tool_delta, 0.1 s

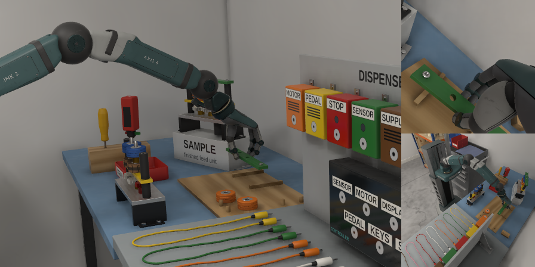R 92 412 1699, -2 100 6, 94 0 35, 23, tips 15 28 124, 21 66 125, 4 67 125. Base. Camera 1320, -1 20 98, 100 6 0

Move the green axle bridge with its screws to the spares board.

R500500507500500500485t501515496i500490497m500495498 B500500500
